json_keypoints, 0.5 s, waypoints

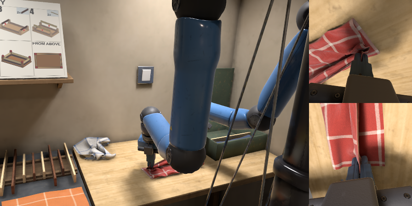R 438 -77 29, -28 11 -95, 96 12 -27, 6. L 431 129 34, 18 -15 -97, 65 76 0, 2. Base. Camera -424 577 549, 85 -45 -26, -45 -89 5
{"right": {"points": [472.3, -91.0, 142.9, 425.7, -78.9, 32.2, 450.8, -75.7, 25.1]}, "left": {"points": [409.1, 146.8, 150.3, 438.3, 137.0, 33.8, 424.1, 120.3, 33.7]}, "base": [0.0, 0.0, 0.000]}

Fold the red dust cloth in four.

{"right": {"points": [474.5, -91.2, 140.2, 431.1, -78.8, 28.6, 450.2, -76.4, 23.2]}, "left": {"points": [410.6, 147.5, 145.5, 439.5, 137.4, 29.1, 426.6, 122.1, 28.9]}, "base": [0.3, 0.0, 0.000]}
